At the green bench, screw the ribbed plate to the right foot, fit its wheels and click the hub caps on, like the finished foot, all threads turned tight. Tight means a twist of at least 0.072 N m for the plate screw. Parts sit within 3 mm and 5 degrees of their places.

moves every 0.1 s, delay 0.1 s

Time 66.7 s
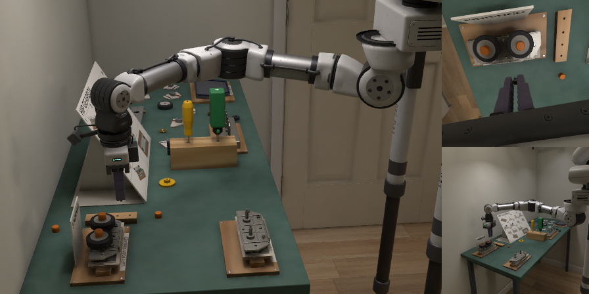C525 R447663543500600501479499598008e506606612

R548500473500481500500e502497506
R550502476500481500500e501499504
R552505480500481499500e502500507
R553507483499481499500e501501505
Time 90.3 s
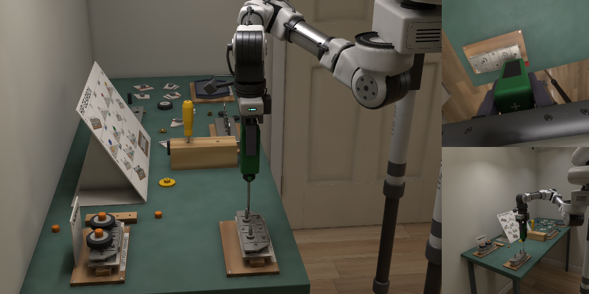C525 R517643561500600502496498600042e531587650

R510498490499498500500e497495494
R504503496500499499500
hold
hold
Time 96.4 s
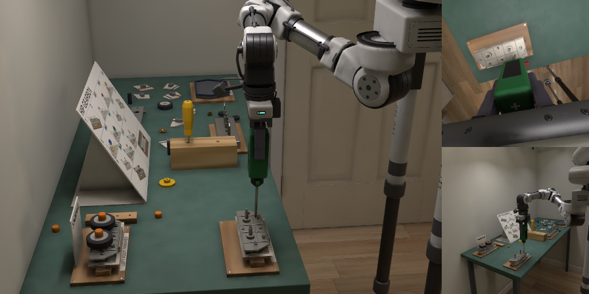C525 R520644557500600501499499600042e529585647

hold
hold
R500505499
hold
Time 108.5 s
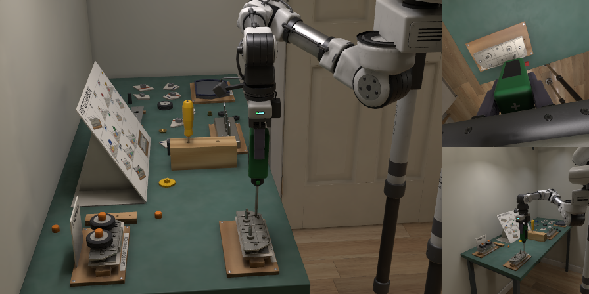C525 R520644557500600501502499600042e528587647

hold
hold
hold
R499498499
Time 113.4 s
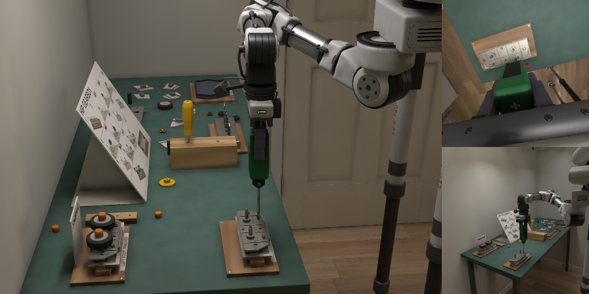C525 R520645556498600497498503600042e528590648

hold
hold
hold
R502504502
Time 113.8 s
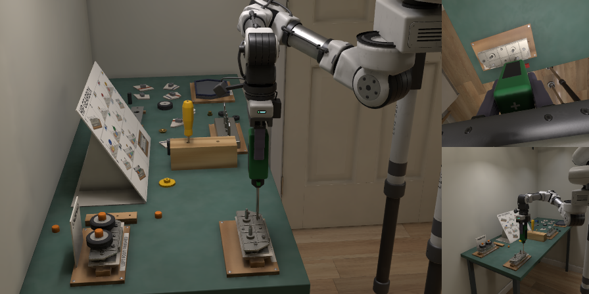C525 R520645556498600497498503600042e528590648

hold
R502505501
R502505501502501497500
hold
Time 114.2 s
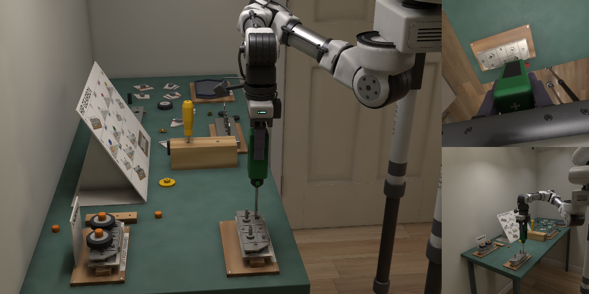C525 R520645557498600499498501600042e528589648

hold
hold
hold
R502504500
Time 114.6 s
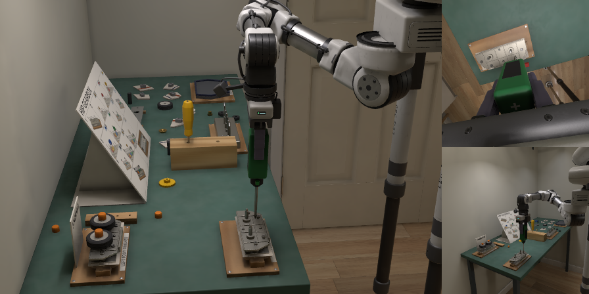C525 R520645557498600500499500600042e527589647

hold
hold
R501505499
hold
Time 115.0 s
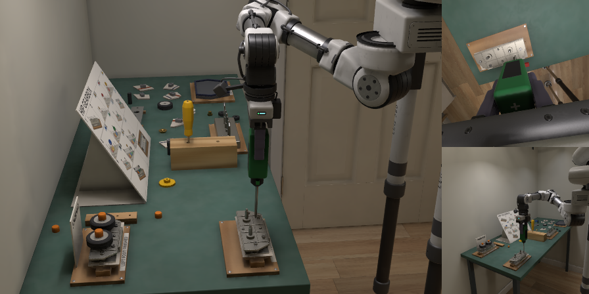C525 R520645557499600501499499600042e527588647

R501504498498501499500
hold
hold
hold
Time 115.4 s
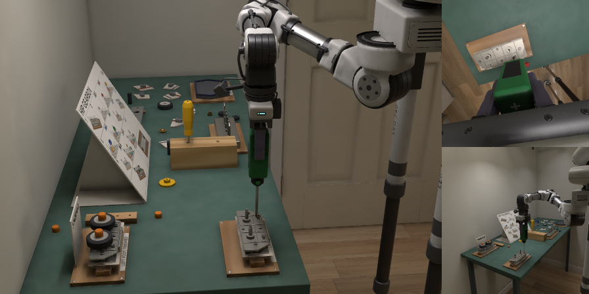C525 R520645557499600502500498600042e527588646

R500505498497500499500
hold
R500504498
hold
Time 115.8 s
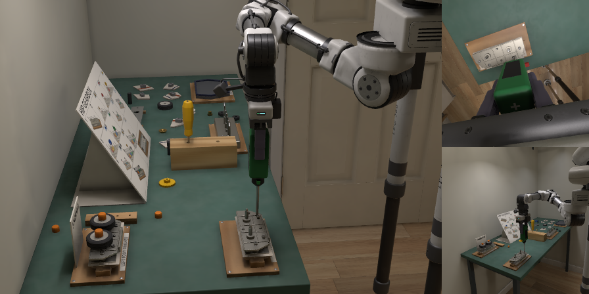C525 R521645557500600502500498600042e527588646

hold
hold
R499504497497501500500
hold
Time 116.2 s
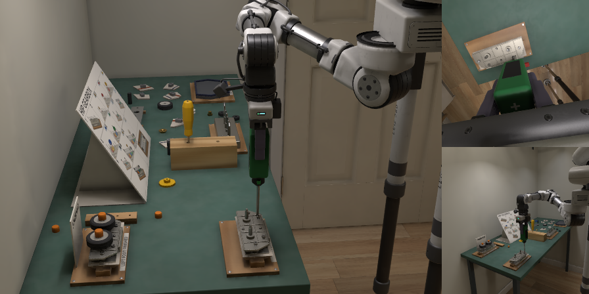C525 R521645557500600502500498600042e527588646

hold
hold
hold
hold
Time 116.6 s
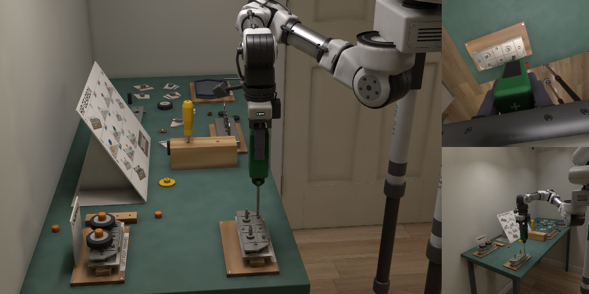C525 R521645557501600503501497600042e527588646

R499505498
hold
R499504498
R499504498497501501500
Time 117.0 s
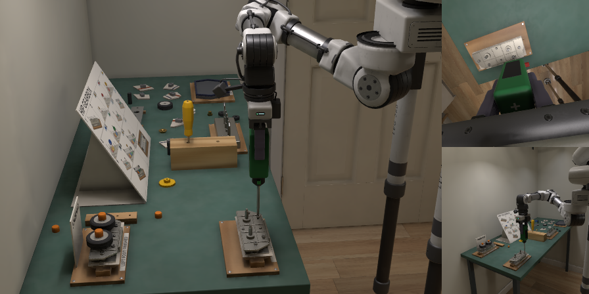C525 R521645557501600502501498600042e527588646

hold
hold
R499504497
hold
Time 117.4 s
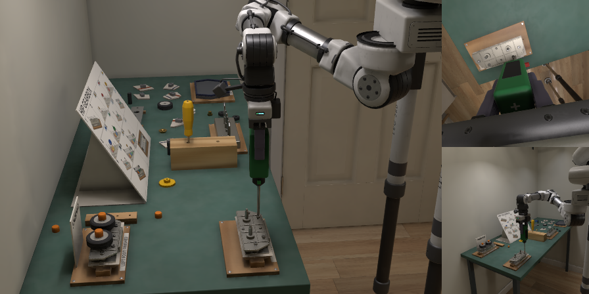C525 R521645557501600502502498600042e527588646

hold
hold
hold
hold
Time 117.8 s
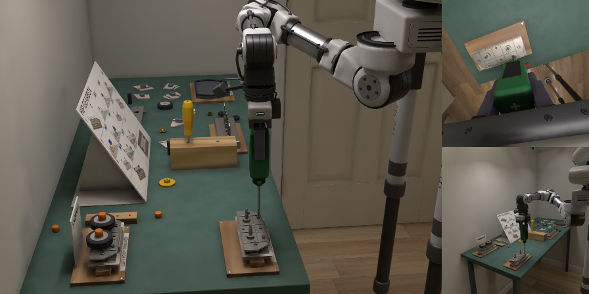C525 R521645557501600502502498600042e527588646

hold
hold
hold
hold
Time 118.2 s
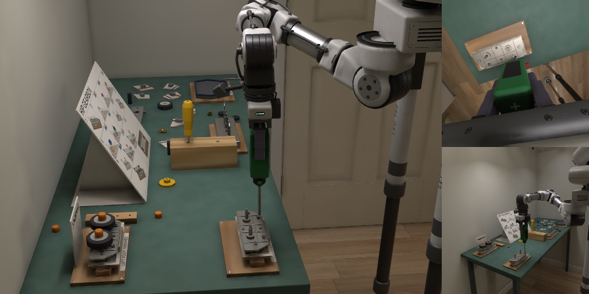C525 R521645557502600502502498600042e527589646

hold
hold
R499504498
hold
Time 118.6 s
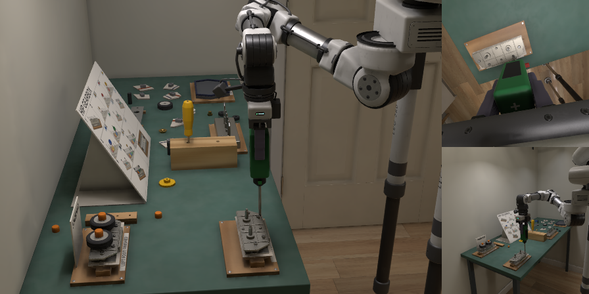C525 R521645557502600502502498600042e527589646

hold
hold
hold
hold
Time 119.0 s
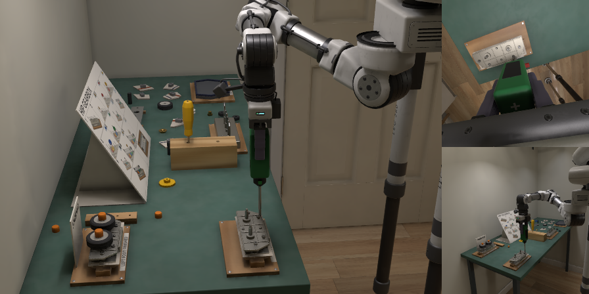C525 R521645557501600502502498600042e527589646

hold
hold
hold
hold
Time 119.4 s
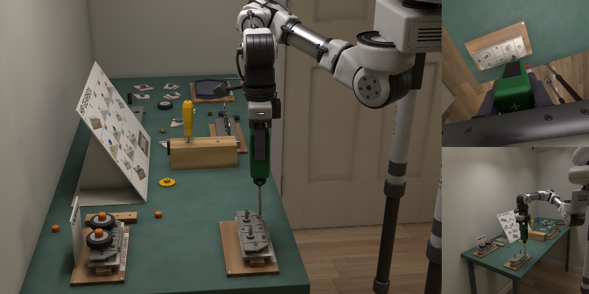C525 R521645557501600502502498600042e527589646

hold
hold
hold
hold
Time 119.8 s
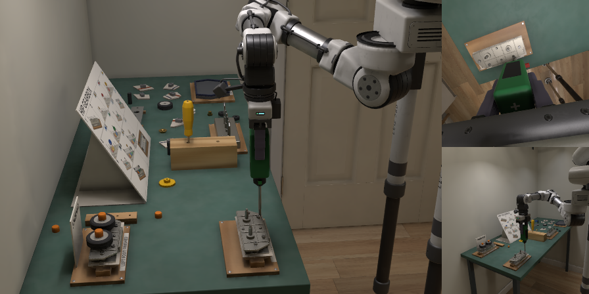C525 R521645557501600502502498600042e527589646

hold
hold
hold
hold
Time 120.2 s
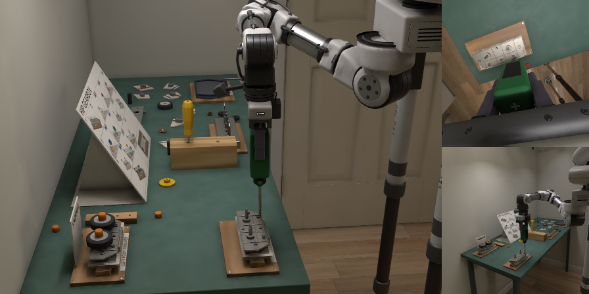C525 R521645557501600502502498600042e527589646

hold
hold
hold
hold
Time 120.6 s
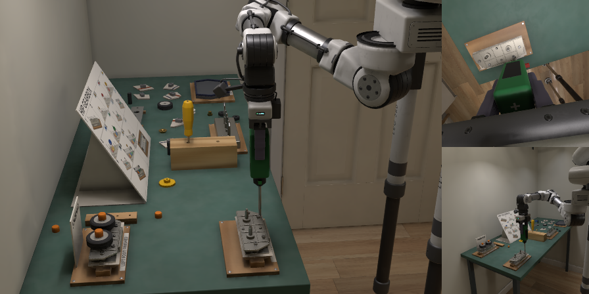C525 R521645557501600502502498600042e527589646

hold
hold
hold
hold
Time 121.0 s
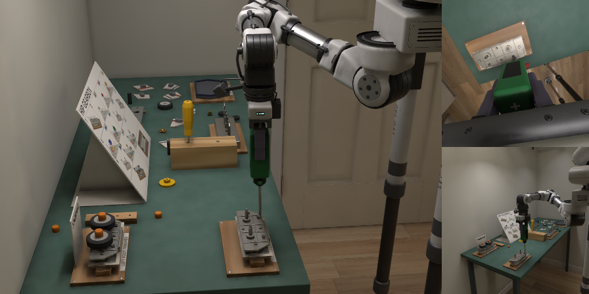C525 R521645557501600502502498600042e527589646

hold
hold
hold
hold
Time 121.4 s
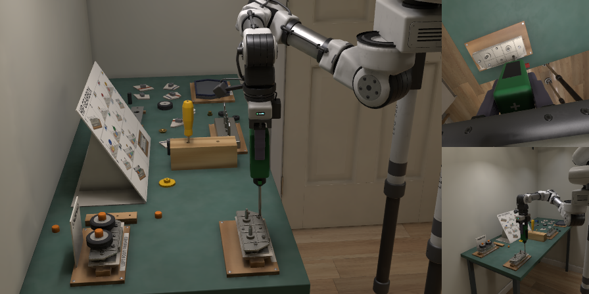C525 R521645557501600502502498600042e527589646

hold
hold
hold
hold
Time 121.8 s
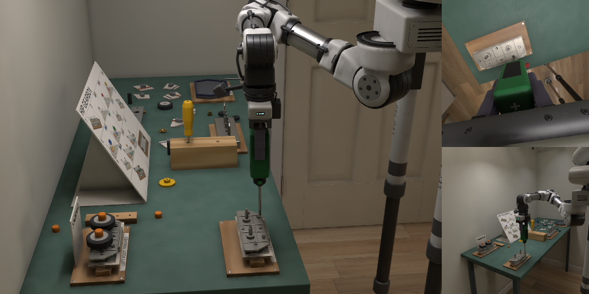C525 R521645557501600502502498600042e527589646

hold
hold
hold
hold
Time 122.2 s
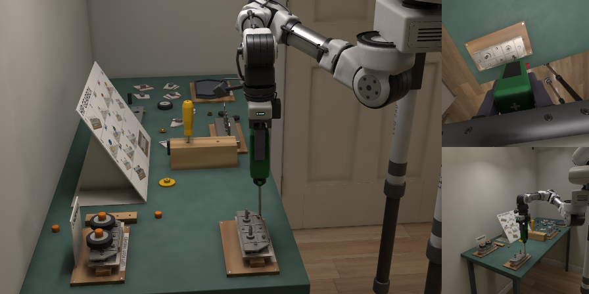C525 R521645557501600502502498600042e527589646

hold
R499504498
hold
hold
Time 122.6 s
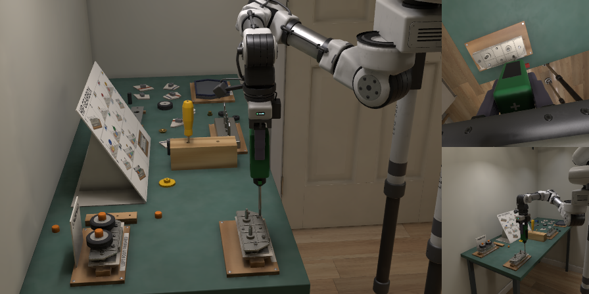C525 R521645557501600502502498600042e527589646

hold
hold
hold
hold
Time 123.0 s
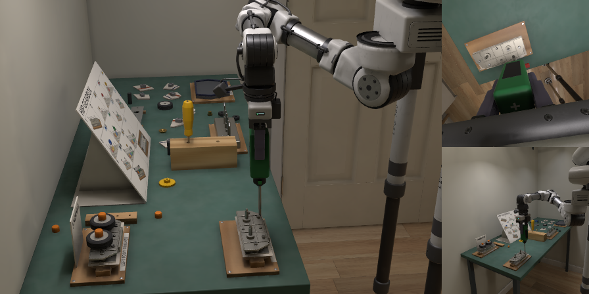C525 R521645557501600502502498600042e527589646

hold
hold
hold
hold
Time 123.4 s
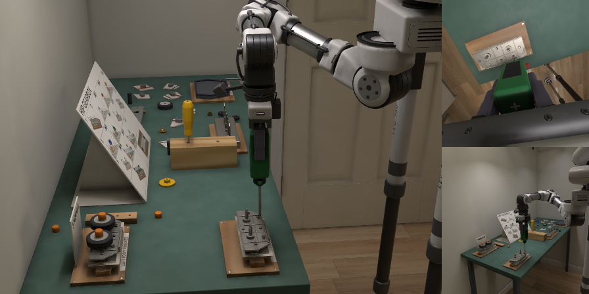C525 R521645557501600502502498600042e527589646

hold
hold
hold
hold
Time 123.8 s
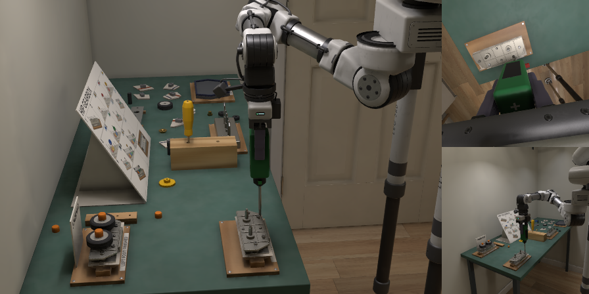C525 R521645557501600502502498600042e527589646

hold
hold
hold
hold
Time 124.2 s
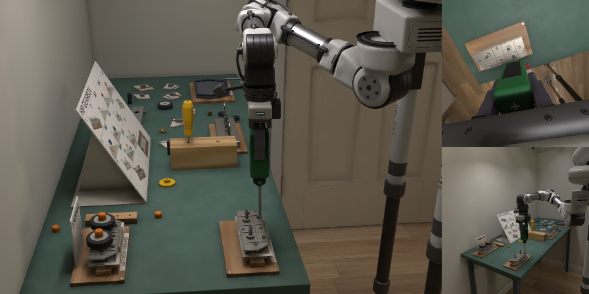C525 R521645557501600502502498600042e527589646

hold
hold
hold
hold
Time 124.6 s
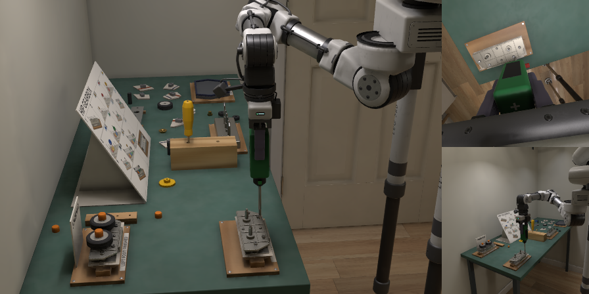C525 R521645557501600502502498600042e527589646

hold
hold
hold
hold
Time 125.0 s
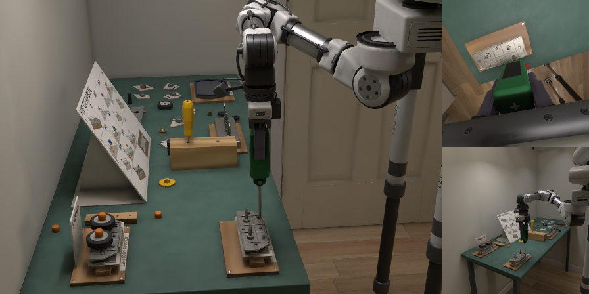C525 R521645557501600502502498600042e527589646

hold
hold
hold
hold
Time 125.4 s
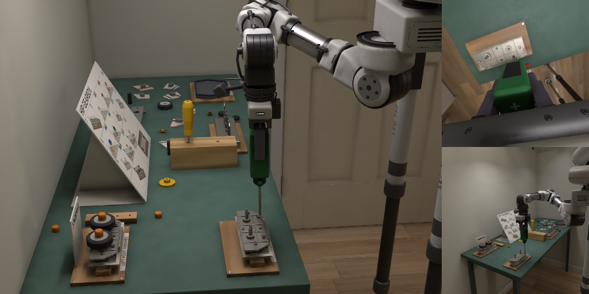C525 R521645557501600502502498600042e527589646

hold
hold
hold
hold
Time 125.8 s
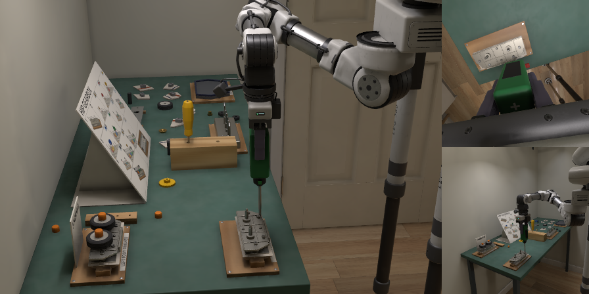C525 R521645557501600502502498600042e527589646

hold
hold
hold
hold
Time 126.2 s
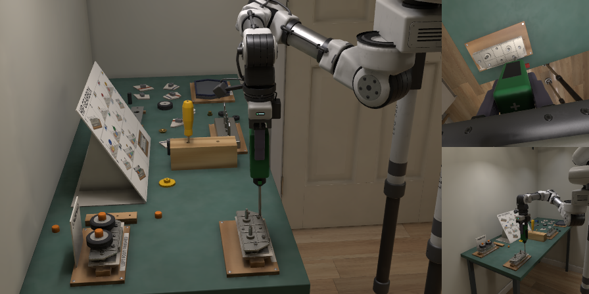C525 R521645557501600502502498600042e527589646

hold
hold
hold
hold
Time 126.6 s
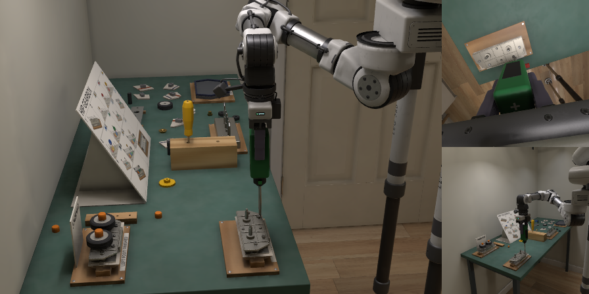C525 R521645557501600502502498600042e527589646

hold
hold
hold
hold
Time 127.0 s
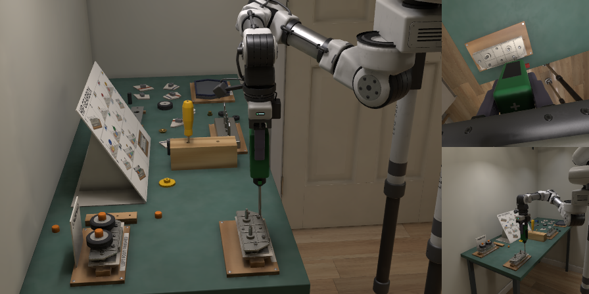C525 R521645557501600502502498600042e527589646

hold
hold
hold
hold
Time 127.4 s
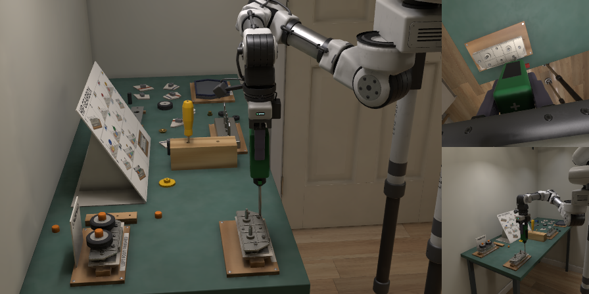C525 R521645557501600502502498600042e527589646

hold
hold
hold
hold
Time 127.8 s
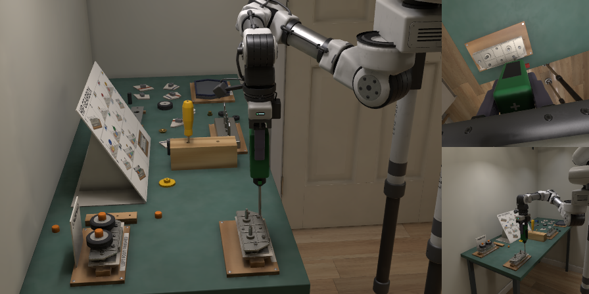C525 R521645557501600502502498600042e527589646

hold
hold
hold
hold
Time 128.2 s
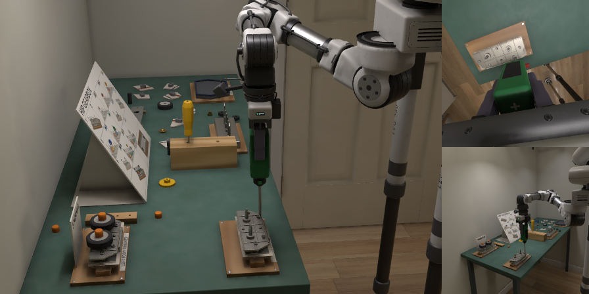C525 R521645557501600502502498600042e527589646

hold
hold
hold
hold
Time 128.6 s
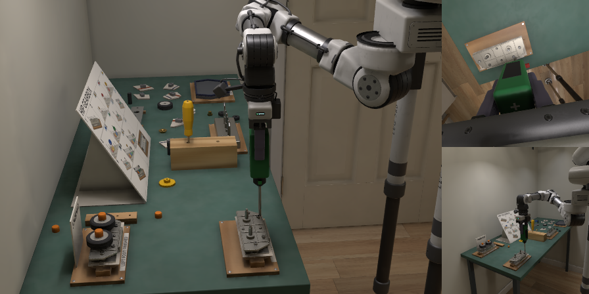C525 R521645557501600502502498600042e527589646

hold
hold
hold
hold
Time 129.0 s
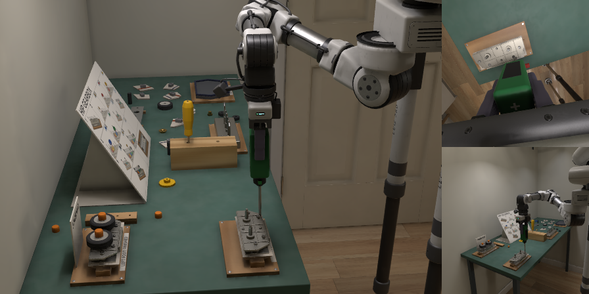C525 R521645557501600502502498600042e527589646

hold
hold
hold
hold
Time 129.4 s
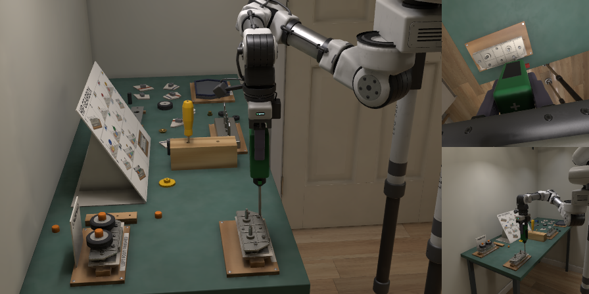C525 R521645557501600502502498600042e527589646

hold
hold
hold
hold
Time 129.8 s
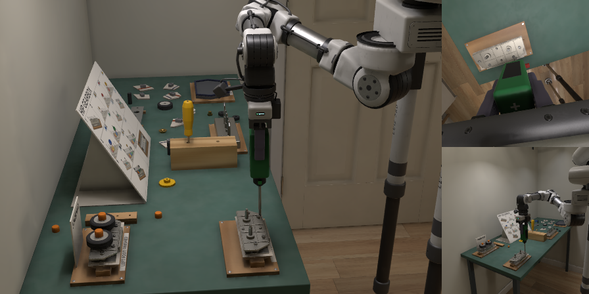C525 R521645557501600502502498600042e527589646

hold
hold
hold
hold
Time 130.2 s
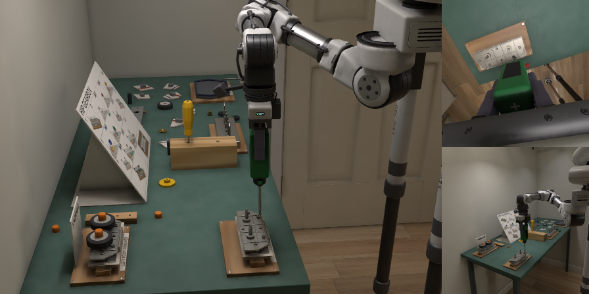C525 R521645557501600502502498600042e527589646

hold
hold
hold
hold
